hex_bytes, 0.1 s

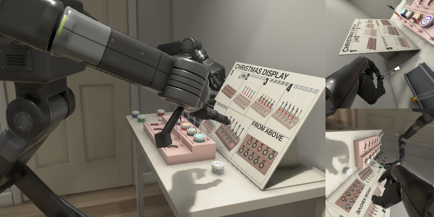R 127 190 612, 77 50 40, -47 0 88, 25, tips 15 19 125, 15 75 126, 6 43 74, -10 40 66, -21 39 59. L 220 228 1098, 37 93 6, -37 9 93, 1, tips 17 -35 106, 19 -56 107, 6 -46 63, -10 -43 56, -22 -42 51. Base. Camera 367, 0 26 96, 100 0 0

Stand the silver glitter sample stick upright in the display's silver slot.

800800800800800800BBD8008008008008008008008008008008008008008008007ED79272280E746820FEF800800800800800800800800800800800800800800800800800800
